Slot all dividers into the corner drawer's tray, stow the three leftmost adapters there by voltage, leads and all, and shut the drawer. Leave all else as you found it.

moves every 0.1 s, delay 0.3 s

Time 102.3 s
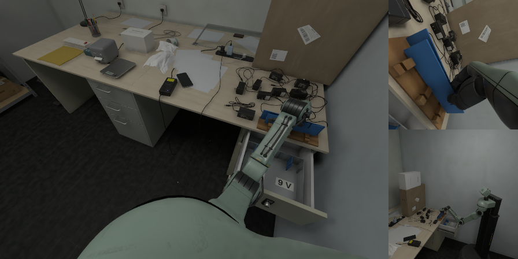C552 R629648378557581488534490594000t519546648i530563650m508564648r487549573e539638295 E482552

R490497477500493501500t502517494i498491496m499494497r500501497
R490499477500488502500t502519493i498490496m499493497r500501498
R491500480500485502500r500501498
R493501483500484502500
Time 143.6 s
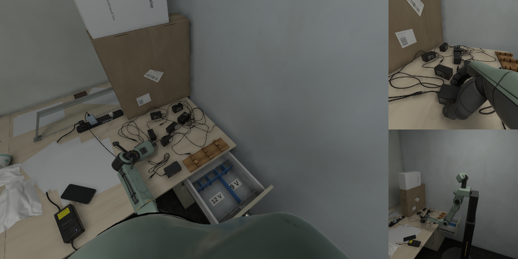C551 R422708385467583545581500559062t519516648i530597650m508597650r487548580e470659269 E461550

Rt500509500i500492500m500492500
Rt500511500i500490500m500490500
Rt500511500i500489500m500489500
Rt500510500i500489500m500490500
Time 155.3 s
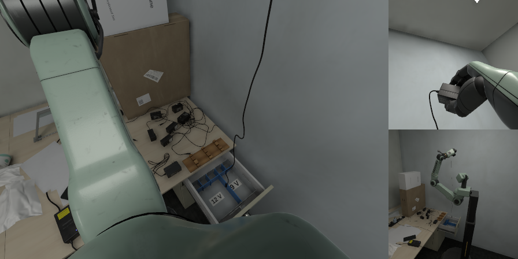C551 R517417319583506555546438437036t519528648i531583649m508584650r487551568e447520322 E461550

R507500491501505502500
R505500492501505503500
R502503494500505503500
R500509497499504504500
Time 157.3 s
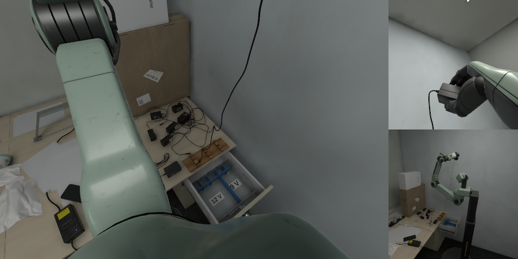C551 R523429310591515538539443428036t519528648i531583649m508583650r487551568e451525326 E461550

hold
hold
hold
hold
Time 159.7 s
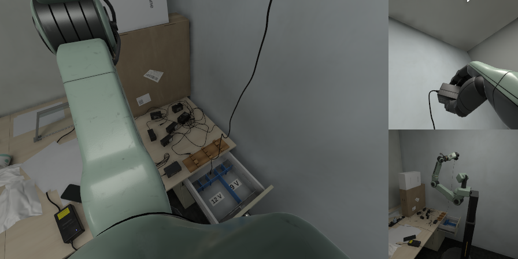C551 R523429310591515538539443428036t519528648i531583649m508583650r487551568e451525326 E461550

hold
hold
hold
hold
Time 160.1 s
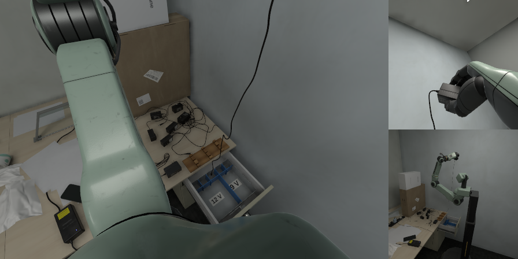C551 R523429310591515538539443428036t519528648i531583649m508583650r487551568e451525326 E461550

hold
hold
hold
hold
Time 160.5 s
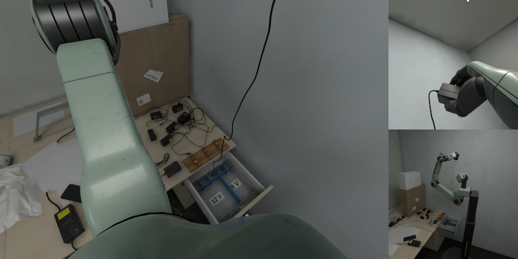C551 R523429310591515538539443428036t519528648i531583649m508583650r487551568e451525326 E461550

hold
hold
hold
hold
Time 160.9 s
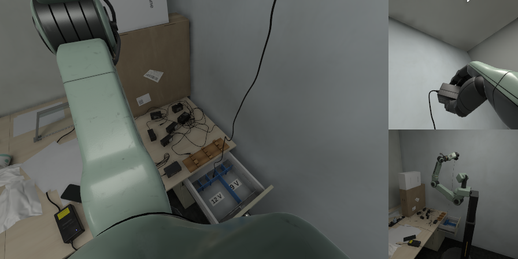C551 R523429310591515538539443428036t519528648i531583649m508583650r487551568e451525326 E461550

hold
hold
hold
hold
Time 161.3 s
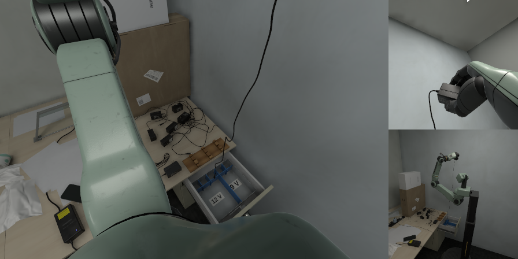C551 R523429310591515538539443428036t519528648i531583649m508583650r487551568e451525326 E461550

hold
hold
hold
hold
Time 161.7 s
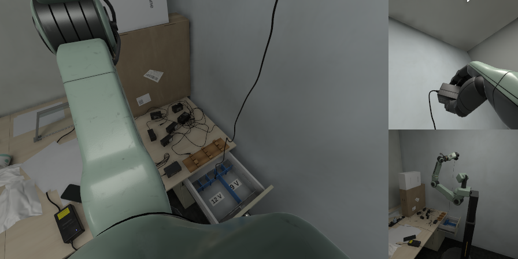C551 R523429310591515538539443428036t519528648i531583649m508583650r487551568e451525326 E461550

hold
hold
hold
hold
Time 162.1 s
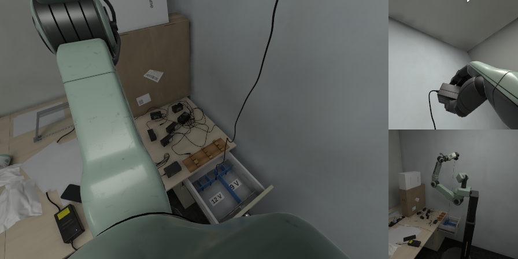C551 R523429310591515538539443428036t519528648i531583649m508583650r487551568e451525326 E461550

hold
hold
hold
hold
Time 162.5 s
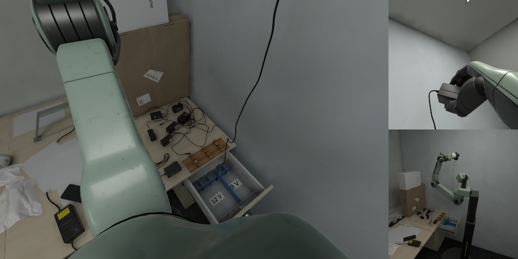C551 R523429310591515538539443428036t519528648i531583649m508583650r487551568e451525326 E461550

hold
hold
Rt503530491i499485496m499486495
hold
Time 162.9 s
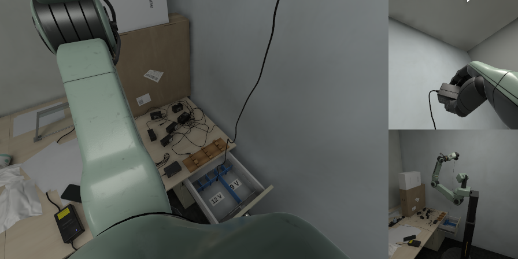C551 R523429310591515538539443428036t519528648i531583649m508583650r487551568e451525326 E461550

hold
hold
hold
hold
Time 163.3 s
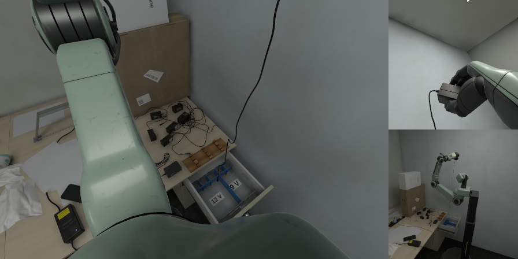C551 R523429310591515538539443428036t519528648i531583649m508583650r487551568e451525326 E461550

hold
hold
hold
hold
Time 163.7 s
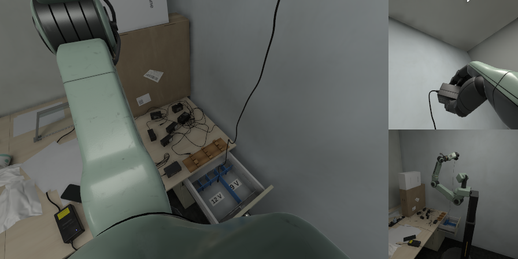C551 R523429310591515538539443428036t519528648i531583649m508583650r487551568e451525326 E461550

hold
hold
hold
hold
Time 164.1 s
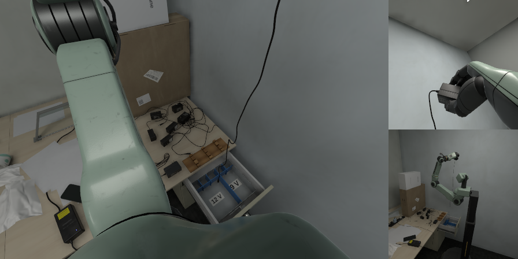C551 R523429310591515538539443428036t519528648i531583649m508583650r487551568e451525326 E461550

hold
hold
hold
hold
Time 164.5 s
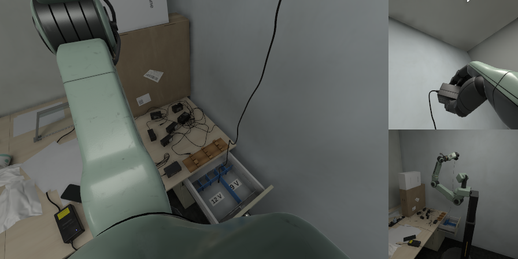C551 R523429310591515538539443428036t519528648i531583649m508583650r487551568e451525326 E461550

hold
hold
hold
hold
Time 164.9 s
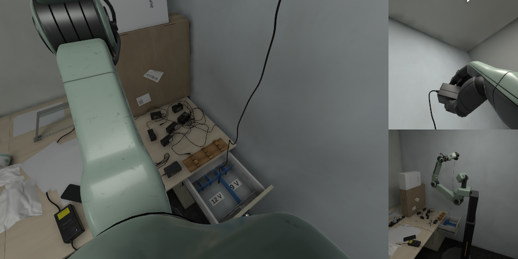C551 R523429310591515538539443428036t519528648i531583649m508583650r487551568e451525326 E461550

R498509500500501503500
R497519500499501506500
R496531501499502506500
R496541501499502506500
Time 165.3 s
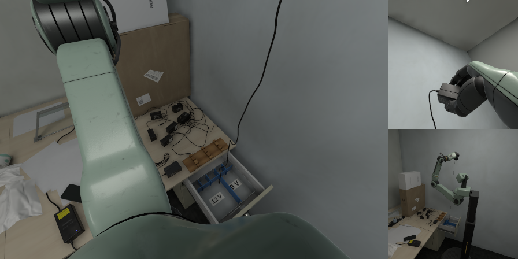C551 R523429310591515538539443428036t519528648i531583649m508583650r487551568e451525326 E461550

R497546502499502506500
R498546501499503506500
R498546501500503506500
R498546501500503505500
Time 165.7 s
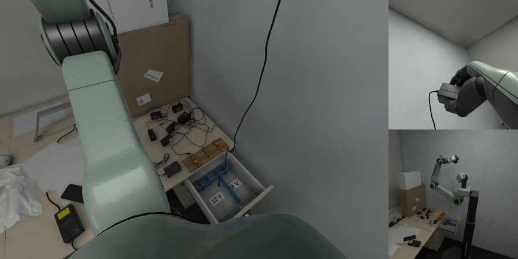C551 R522443310591523535542445428036t519528648i531583649m508583650r487551568e448533328 E461550

R497547501500503505500
R498547501500503504500
R501545495500503504500
R504543489500504504500
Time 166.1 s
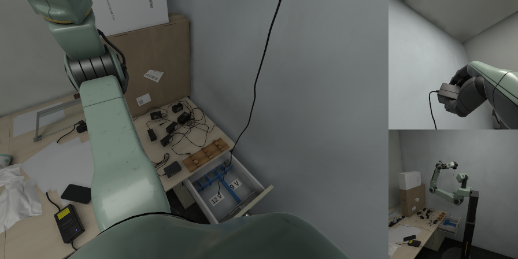C551 R521461311590529533544448426036t519528648i531583649m508583650r487551568e446550331 E461550

R507542484501504504500
R508541482501504503500
R507542483500504503500
R506543487499505504500
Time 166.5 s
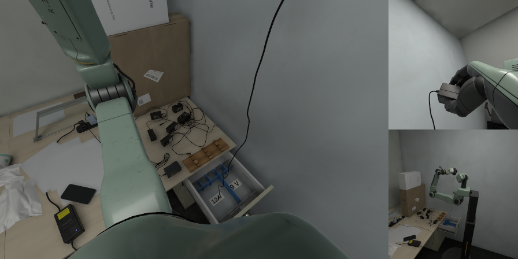C551 R521485308590534528543451424036t519528648i531583649m508583650r487551568e447567332 E461550

R503545492499505504500
R501546496500504503500
R499547499500503502500
R498547501499503503500
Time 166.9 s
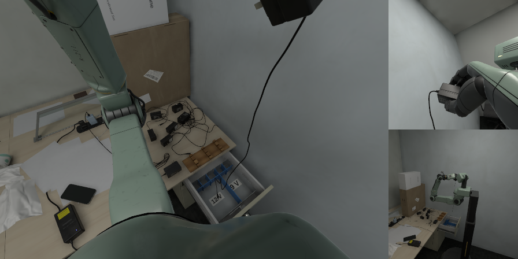C551 R524504301590538523540453421036t519528648i531583649m508583650r487551568e450583332 E461550

R498547502
R499547502499501502500
R499548501
R498548501498499501500
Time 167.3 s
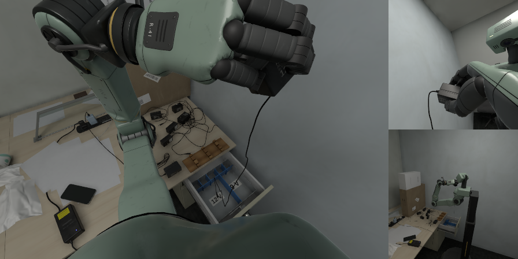C551 R524526300589541518538454419036t519528648i531583649m508583650r487551568e454604326 E461550

R497547501498498501500
R497547502498497501500
R495546505498495501500
R492545508498494501500i498485496m500486496
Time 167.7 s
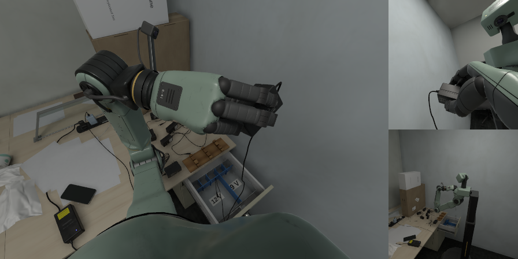C551 R524545301589542517537453420036t519528648i531583649m508583650r487551568e460628313 E461550

R490544510497493501500
R490543510497492501500
R490542510497491501500
R491542510497490502500
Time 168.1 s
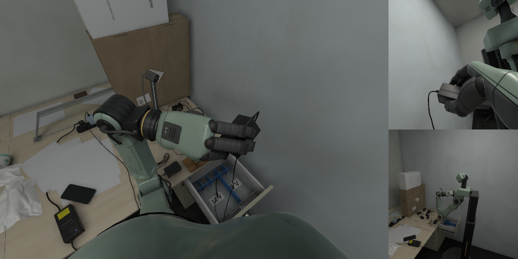C551 R522569303588542522543451424036t519528648i531583649m508583650r487551568e465647293 E461550

R493542509497490503500
R495542507497489503500
R498543505497489503500
R502544504497489504500
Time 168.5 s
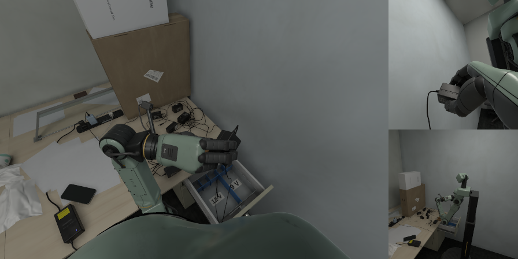C551 R517589309584544532553447433036t519528648i531583649m508584650r487551568e472658272 E461550

R508543506497489505500
R513542509498490506500
R515541511498492507500
R516540512498494508500
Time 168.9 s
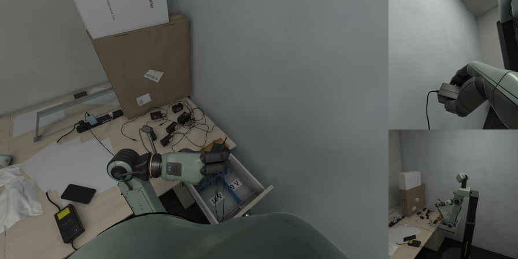C551 R516609312576548543565447445036t519528648i531583649m508584650r487551568e483664252 E461550

R517540513499496509500
R517539514499498509500
R517537515500500510500
R518536517500502511500
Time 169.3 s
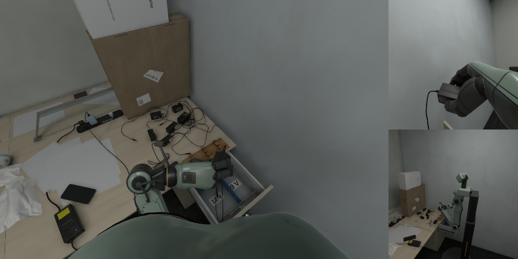C551 R522628317565556551576452455036t519528648i531583649m508584650r487551568e492665237 E461550

R519535519500503511500
R519534520500504512500
R518535518500505512500
R515536516501505512500
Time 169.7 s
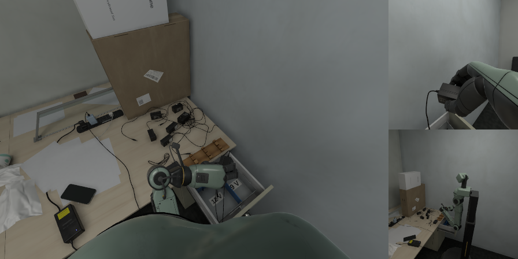C551 R530646324556566551582464456036t519528648i531583649m508584650r487551568e493665233 E461550

R509539511501505512500
R504541506500505512500
R503541502500504512500
R503542499501503512500
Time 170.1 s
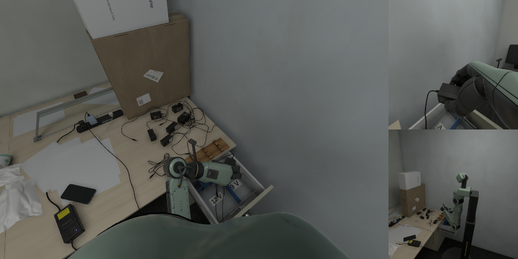C551 R537664331546575548584480450036t519528648i531583649m508584650r487551568e491665238 E461550

R504543497501503512500
R503542496500502512500
R499542495500502512500
R495542494501502512500
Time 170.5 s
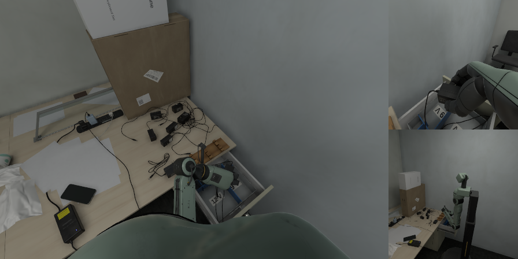C551 R539684332535582546583496444036t519528648i531583650m508584650r487551568e491665238 E461550

R491541491501501512500
R489539490500501511500
R493538498500501507500
R499537509
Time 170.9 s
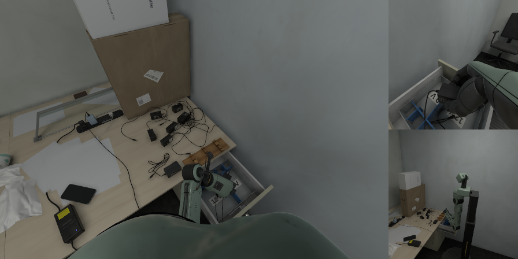C551 R538703330521587546580512441036t519528648i531583650m508584650r487551568e490665235 E461550

R501536513
R502534513
R502531510
R501528506
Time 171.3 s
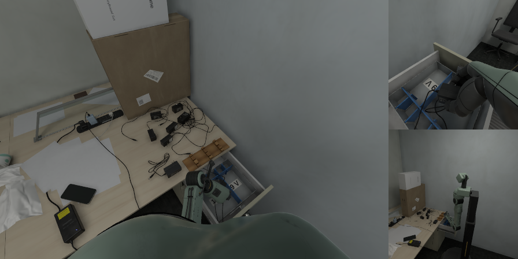C551 R534721330512588546577521440036t519528648i531583650m508584650r487551568e490665234 E461550

R500524503
R500521501
R500518500
R500515499
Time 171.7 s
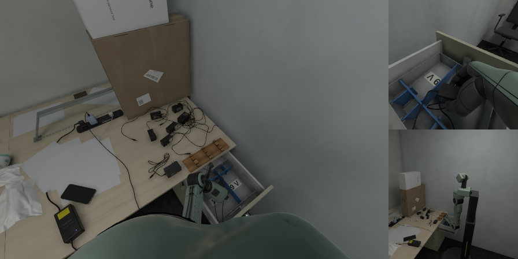C551 R535736334512588546577521440036t519528648i531583650m508584650r487551568e491665240 E461550

R500510500
R500506501
R500503500
Rt504529492i498485496
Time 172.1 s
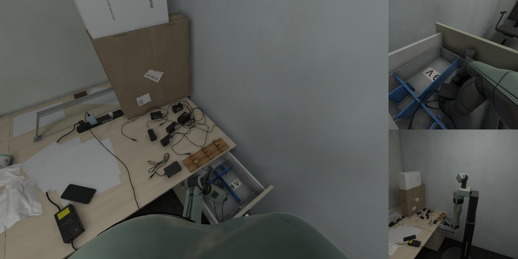C551 R535745335512588546578521440036t519528648i531583649m508584650r487551568e491665242 E461550

Rt503531491m499483494
hold
hold
hold
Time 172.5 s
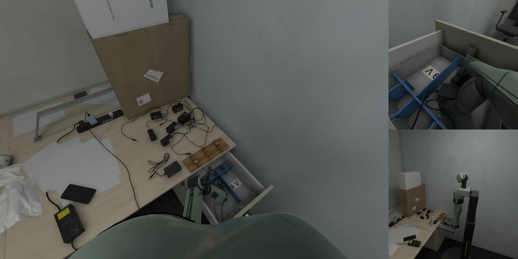C551 R535746335512588546578521440036t519528648i531583649m508584650r487551568e491665243 E461550

hold
R501500500
hold
hold
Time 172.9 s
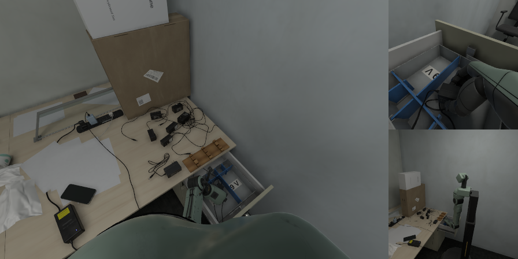C551 R535746335512588546578521440036t519528648i531583649m508584650r487551568e491665243 E461550

hold
hold
hold
R500495500
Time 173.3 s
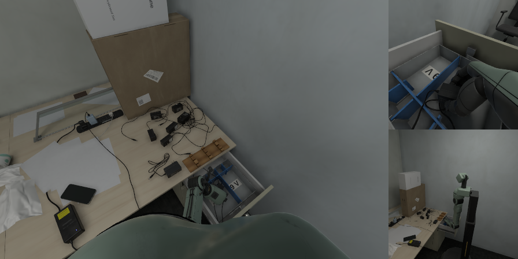C551 R535746335512588546578521440036t519528648i531583649m508584650r487551568e491665243 E461550

R500488499
R500478500
R500469500
R500460500
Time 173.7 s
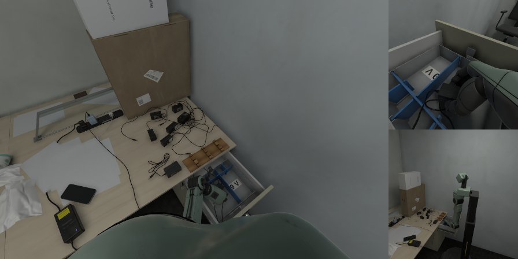C551 R535746335512588546578521440036t519528648i531583649m508583650r487551568e491665242 E461550

R500453500
R500450500
R501451499500500499500
R501454490498497494500
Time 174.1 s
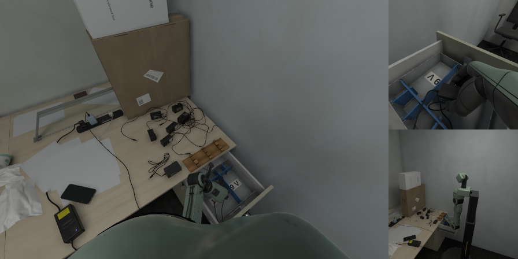C551 R535732334512588546578521440036t519528648i530583649m508583650r487551568e491665239 E461550

R501457480496494489500
R501459477496494488500
R500459478496494487500
R499459481496494487500
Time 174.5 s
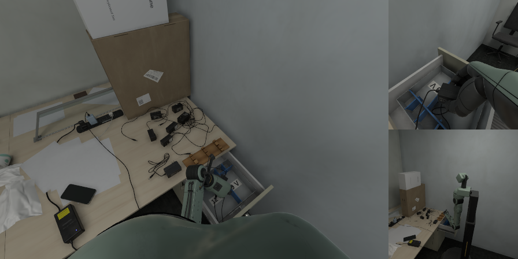C551 R536713333513588546578519441036t519528648i530583649m508583650r487551568e490665236 E461550

R498459483497494488500
R496459486497495488500
R495458488498495488500
R493458491499496488500
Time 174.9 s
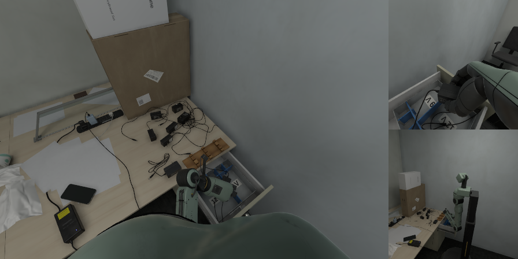C551 R536692322526587542586498449036t519528648i530583649m508583650r487551568e491665228 E461550

R492458493500497489500
R491459495501497490500
R490459496502497490500
R490459498503498490500
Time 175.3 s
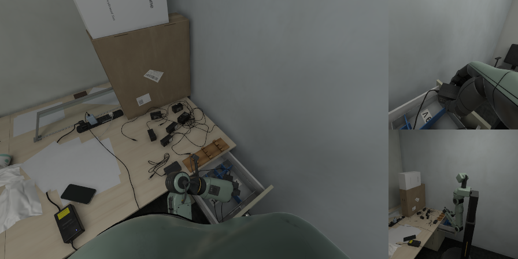C551 R534673317538583541588481456036t519528648i530583649m508583650r487551568e493664223 E461550

R489459500503499491500
R488460502503499492500
R488461503504499492500
R487461505505499491500
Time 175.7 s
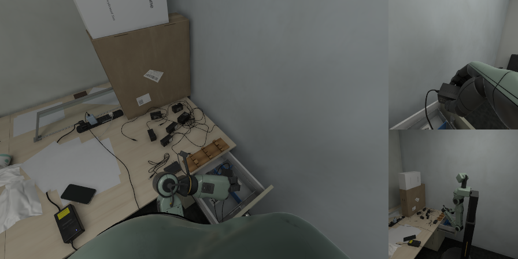C551 R531656315547576545586470459036t519528648i530583649m508583650r487551568e495664225 E461550

R487464506505499492500
R491478505503499495500
hold
hold
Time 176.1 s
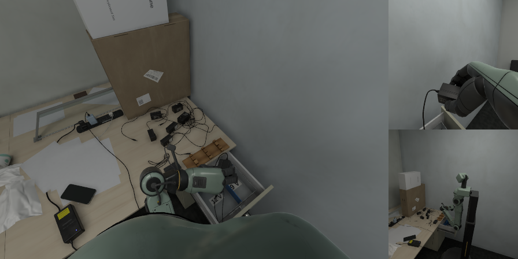C551 R525636316557566550582461458036t519528648i530583649m508583650r487551568e493665234 E461550

hold
hold
hold
hold
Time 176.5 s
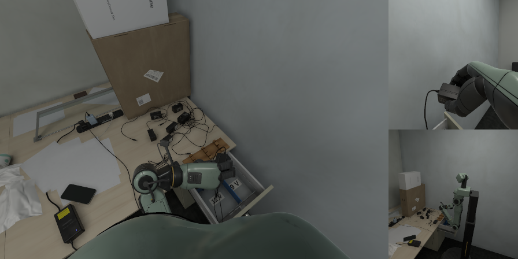C551 R523630317559562552581459458036t519528648i530583649m508583650r487551568e492665238 E461550

hold
hold
hold
R501500500
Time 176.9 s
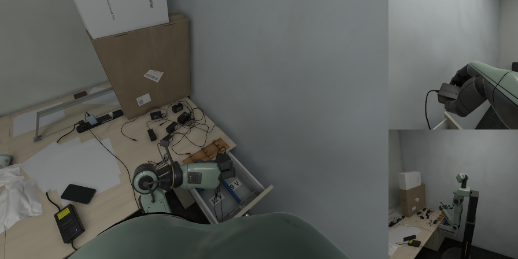C551 R523630317559562552581458458036t519528648i530583649m508583650r487551568e492665237 E461550

R508502498496502500500
R515505495491503501500
R521512491489503502500
R524519488490503503500
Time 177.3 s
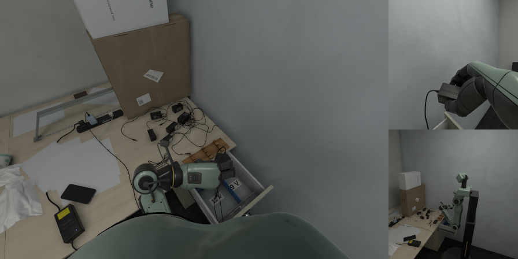C551 R523630317559562552581458458036t519528648i530583649m508583650r487551568e492665237 E461550

R522523485490503504500
R518525483490503506500
R516527483490502508500
R515529484491502509500
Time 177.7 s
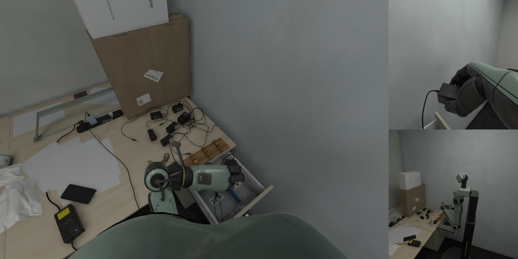C551 R532636313559571539580455460036t519528648i530583649m508583650r487551568e492665234 E461550

R514531486491501511500
R514532487492500513500
R509532486493500514500
R503532484494500516500
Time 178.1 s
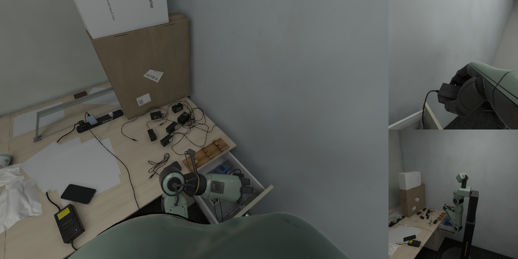C551 R540649305551582526584459464036t519528648i530583649m508583650r487551568e493665227 E461550

R498532483496500517500
R495531484497500517500
R491530486499500517500
R488529490501500517500
